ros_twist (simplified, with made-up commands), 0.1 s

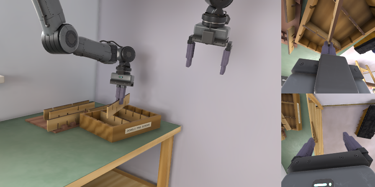R 520 -38 336, 12 19 -97, 56 -82 -9, 94. L 458 392 116, -14 -12 -98, 69 -73 0, 5. Base. Camera -81 -644 420, 52 83 -22, 86 -51 8

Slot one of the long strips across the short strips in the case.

right_twist: {linear: {x: 0.000, y: 0.000, z: 0.000}, angular: {x: 0.00, y: 0.00, z: 0.00}}
right_gripper: {position: 0.094}
left_twist: {linear: {x: 0.066, y: -0.102, z: 0.002}, angular: {x: 0.03, y: 0.01, z: -1.15}}
left_gripper: {position: 0.000}
cmd_vel: {linear: {x: 0.000, y: 0.000}, angular: {z: 0.00}}
